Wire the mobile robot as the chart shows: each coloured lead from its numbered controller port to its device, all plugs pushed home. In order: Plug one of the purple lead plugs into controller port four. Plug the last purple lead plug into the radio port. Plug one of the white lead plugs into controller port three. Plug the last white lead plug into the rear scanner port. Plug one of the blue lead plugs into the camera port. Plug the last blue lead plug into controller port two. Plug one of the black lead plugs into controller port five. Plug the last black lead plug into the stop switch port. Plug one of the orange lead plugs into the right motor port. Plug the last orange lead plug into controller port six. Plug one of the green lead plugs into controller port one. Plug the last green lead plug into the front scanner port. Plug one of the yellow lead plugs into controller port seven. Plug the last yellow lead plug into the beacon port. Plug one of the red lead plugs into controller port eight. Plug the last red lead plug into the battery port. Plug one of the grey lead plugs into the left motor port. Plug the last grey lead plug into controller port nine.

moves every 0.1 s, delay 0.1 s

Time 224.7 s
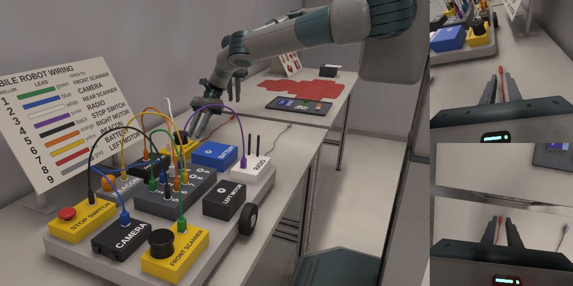C523 R527619650508599515590500456025e600530667 L483630561464561430411500545025e529543539

R500498496 L500498495
hold
R500498497
hold
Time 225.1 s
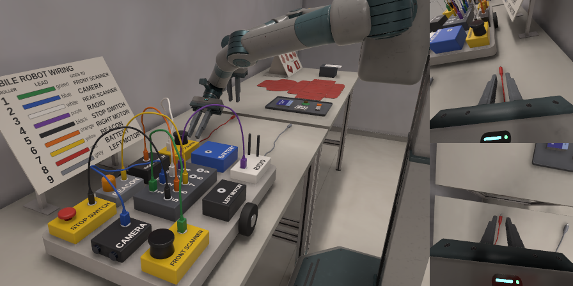C523 R527619649508599515590500456025e600530667 L483629560464561430411500545025e529543538

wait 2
L499501494
L496503488
L492506479
L489509474501499500500
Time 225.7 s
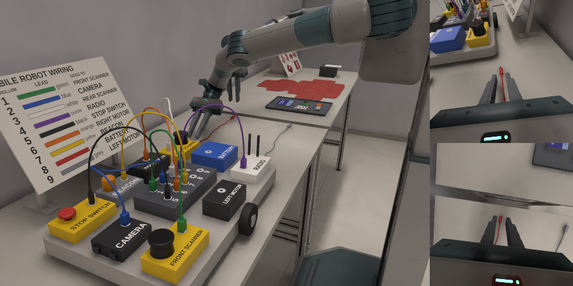C523 R527619649508599515590500456025e600530667 L482630559464561429411500545025e528543537

L489511474
L491512478
L494512484
R501499499 L496512490
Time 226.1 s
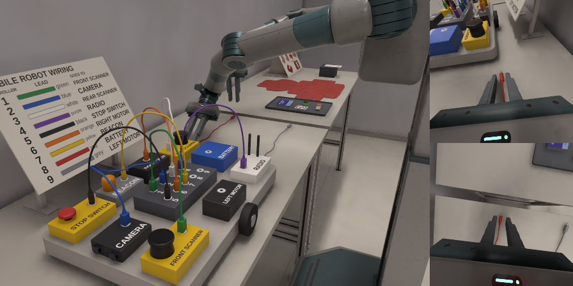C523 R527619649508599515590500456025e600530667 L478634551465562430410500545025e524545530

L498509494
L500506497
hold
hold
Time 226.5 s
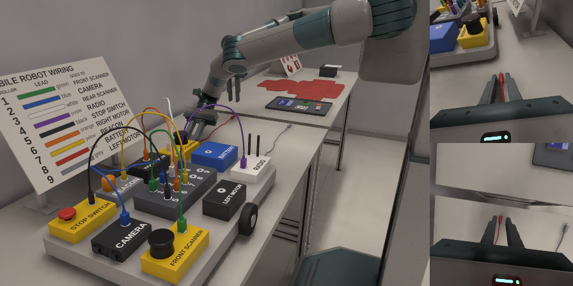C523 R527619649508599515590500456025e600530667 L477637549465562430410500545025e524547530

L501499498
L501499498500500500475
hold
hold
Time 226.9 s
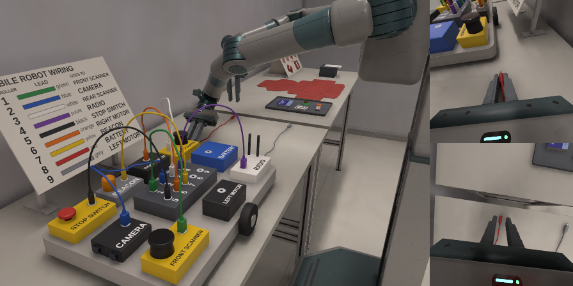C523 R527619649508599515590500456025e600530667 L477638549465562430411500545013e524547530

hold
R500499498501500500500 L501498499501500500500
R500500497502500499500 L501497499503500499500
R499501495503500498500 L501494499506500497500
R498503493505500497500 L501490499510500495500e481478481
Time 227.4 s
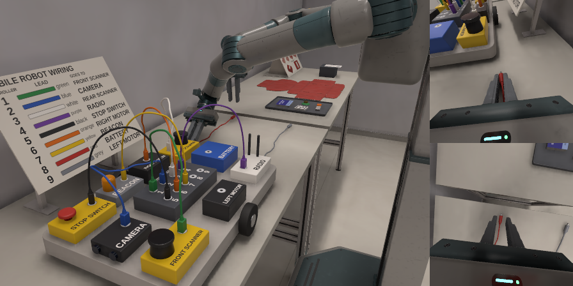C523 R527619649508598516590500456025e599530666 L477637549465563431411500545012e524547529

R497504491508500496500 L502487501514500493500e476471473
R496505490511500495500 L502486501518500491500
R495505489513500494500 L503487503520500489500
R496506489514500494500 L503489503521500489500
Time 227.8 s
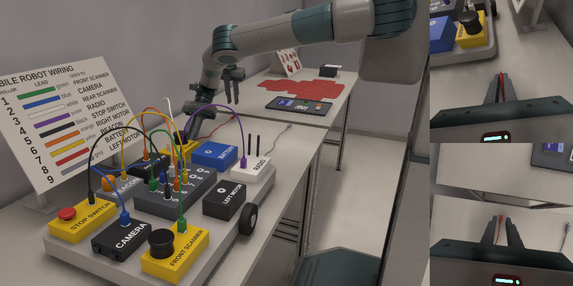C523 R525621646514595527590499456025e591531659 L478633550471578444411499545012e513535516

R496507488514500493500 L504491504521499489500
R496507489515500493500 L504493504521499489500
R495507489515500493500 L504493505521500489500
R495507489515499493500 L504493505521500489500
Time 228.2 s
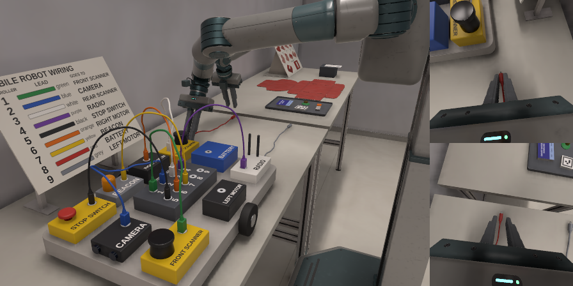C523 R524624643521588542590500456025e581533648 L479631552482592465411500545012e507530500

R496506489515500493500 L504493505521500489500e490497458
R496506489515500493500 L504494504521500489500
R496507489515500493500 L504494505521500489500
R496507489515499493500 L504494505521500489500
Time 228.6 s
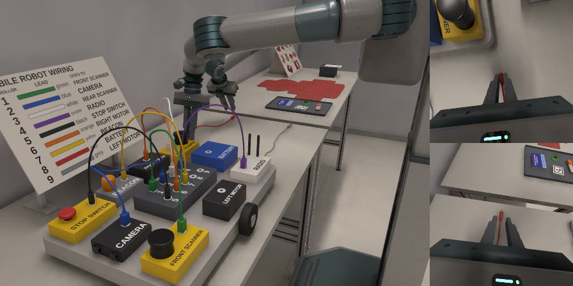C523 R522627639529577556589500455025e573538634 L480629554494599488411500545012e504529485

R496506490515499493500 L503494505520500490500
R497505491514500494500 L503494504518500491500
R498504493511500495500 L503495504515500493500
R499503495508500497500 L503496503511500495500
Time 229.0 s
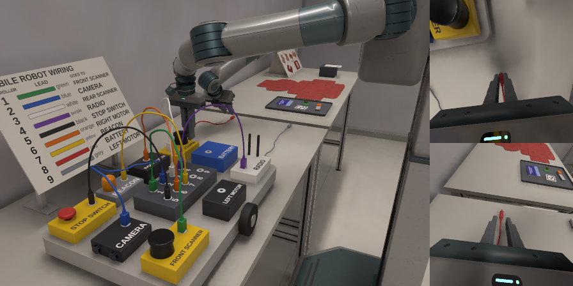C523 R520629636534566567590500455025e568543622 L480628555504600508411500545012e504531475

R501501497505499498500 L502497503507500497500
R501500499
L502498501
R502499500500500500500
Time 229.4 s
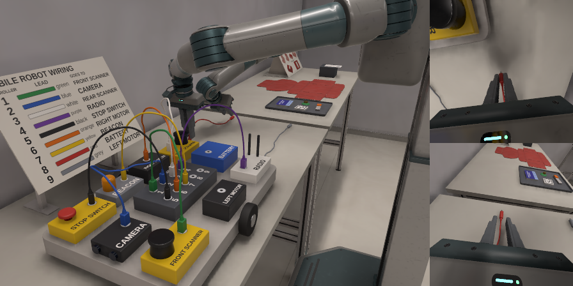C523 R520629635535561571590500456025e566547615 L480627556508598516411500545012e504534469

R502499500
hold
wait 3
R503500502 L502499502
L502499503
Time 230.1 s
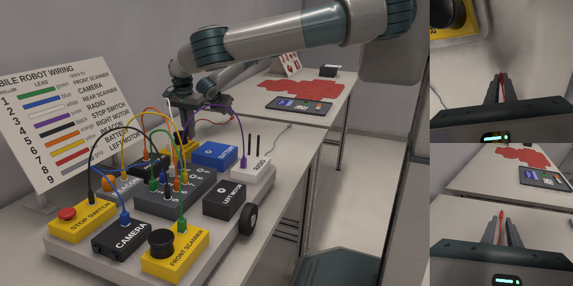C523 R520629635535561571590500456025e566547614 L480627555508598516411500545012e504533469

hold
hold
R502499501
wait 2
R505501506e500499499
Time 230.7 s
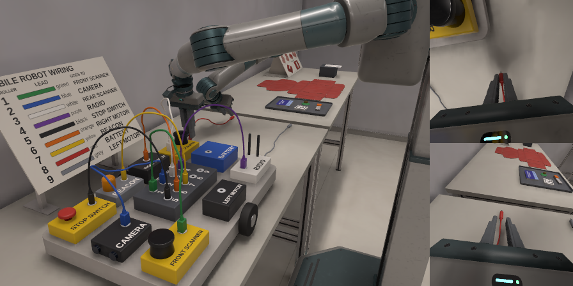C523 R520630636535561571590500456025e567547615 L480627556508598516411500545012e504534469

R508504513
R512508521
R514512525499499501500
R513515522
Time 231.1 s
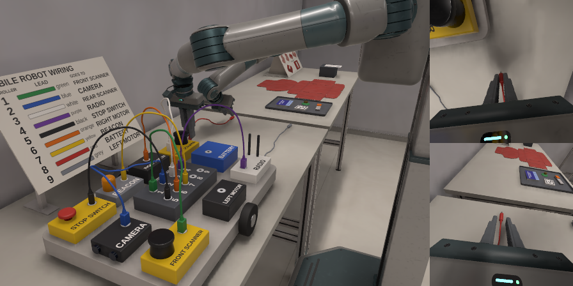C523 R522632640535561571590500456025e568547619 L480627556508598516411500545012e504533470

R510515516
R506512508
R503508504
hold
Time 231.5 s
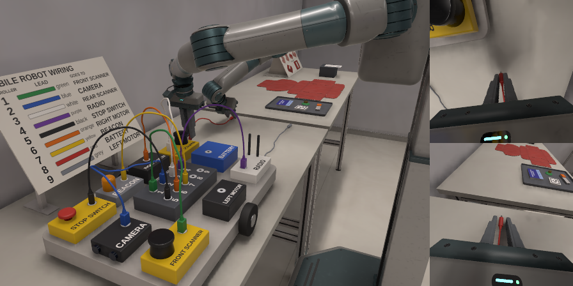C523 R525637645534562571590500457025e570549622 L481627556508598516411500545012e504533469

hold
hold
R502499500500500500475
hold
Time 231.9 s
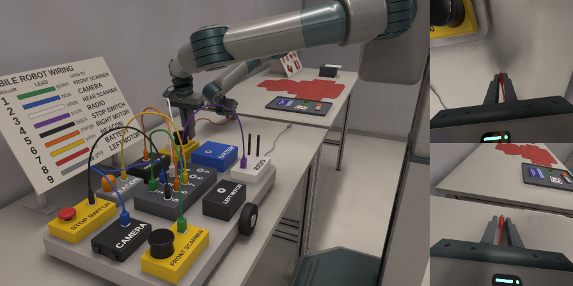C523 R525637645534562571590500457017e570549622 L481627556508598516411500545012e504533469

hold
hold
hold
R501496499498500501500 L502497501501499499500
R500492498496501502500 L502496501
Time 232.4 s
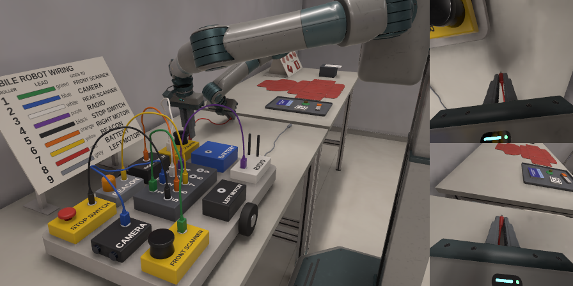C523 R525637645534562571590500457012e570549621 L480627556508598516411500545012e504533469

R499484495492501504500 L502493502502497499500
R497476492488502506500 L502490503504496499500
R495467489484503508500 L502483505505494498500
R493460486482505509500e510464535 L501476507506493497500
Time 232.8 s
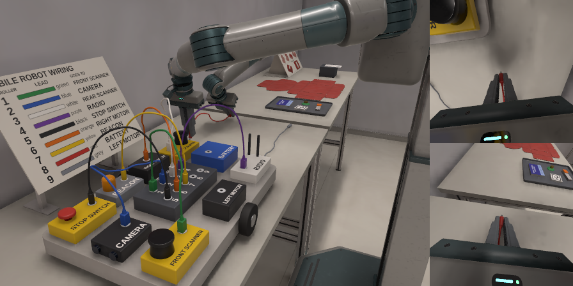C523 R523631643531572562590500455012e572542631 L481624557509598520409500541012e504533467

R491453484481506510500e511462535 L500465509506491497500e499487494
R489449482480507511500e512463532 L500456511507490497500e498482493
R488446481480507511500 L499449512507489498500
R488444481480507511500 L499446513507488498500
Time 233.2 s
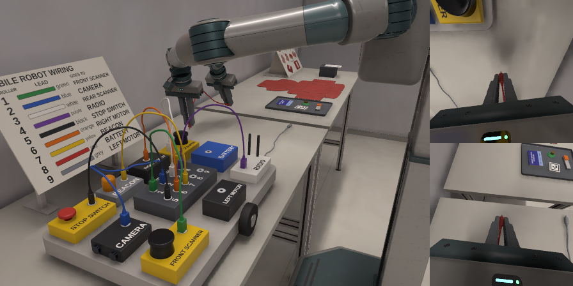C523 R520615637525587543586501449012e577529643 L480611560509595528405500530012e504527463

R488443481481507512500 L498444513506487498500
R487444481482508512500 L498444513506487498500
R487446482482508513500 L498446513507487498500e499480495
R487450482482507513500 L499450513507488499500e499481497
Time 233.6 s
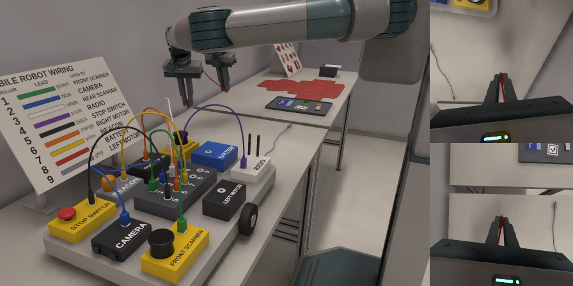C523 R516599631516596524582501443012e581522650 L479595564506593535402500517012e504522461

R488456482482507513500 L499457512507488499500e500484495
R489462481482506514500 L499463512507489499500e500489497
R489468482482506514500 L499470511507489500500e500490497
R489472482483506515500e521500519 L499475511507489500500e499493497
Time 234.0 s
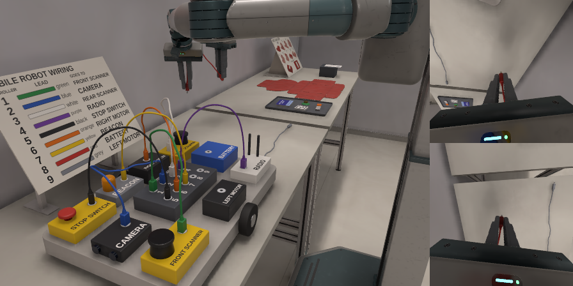C523 R511584625502600503577500437012e587517657 L478581568502590544400500504012e504516458

R489475482483506515500 L499478511507489500500
R489475482483506515500 L499478511507489500500
R489475482483506516500 L499479511507490501500
R489475482483506516500 L500479511507490501500
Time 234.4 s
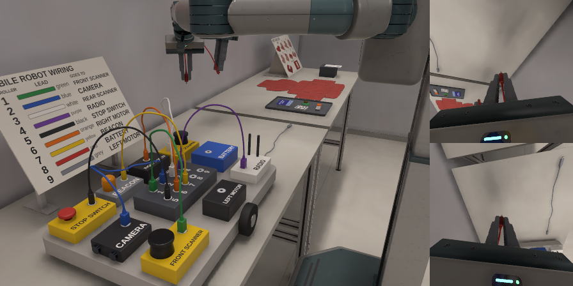C523 R506575618482597482572500430012e597518666 L477573573495586551401500489012e504513456

R489476482484506516500 L499479511507489501500
R489476482484506516500 L499478510507489501500
R490477484486506516500 L499479509507490501500
R492479485488505514500 L500482509506492502500
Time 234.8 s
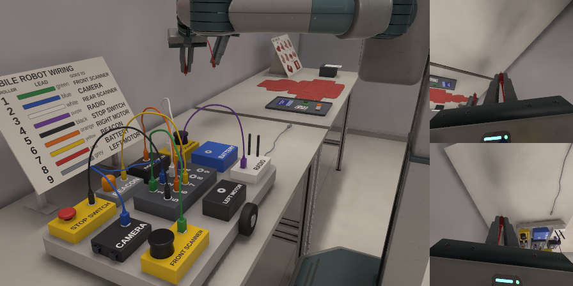C523 R502567612463587467567500425012e604523670 L476566576487581557403501477012e504511454

R494484489491504511500 L500486506505494502500
R496489492493503508500 L501491504503495501500
R498494496 L501495502
hold
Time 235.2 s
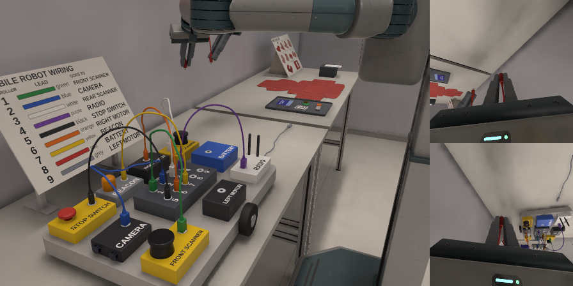C523 R500563610453579461563500423012e608526673 L476563578482579559404500471012e504510454

hold
hold
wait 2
R501499499 L501499499
R501499498
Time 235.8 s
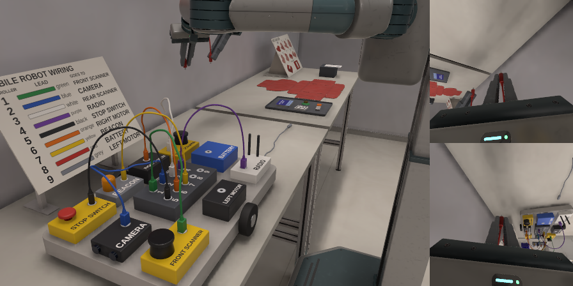C523 R500563609452579461563500423012e608526673 L476563578482579559404500471012e504510454

hold
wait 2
L502499499
hold
B499501501
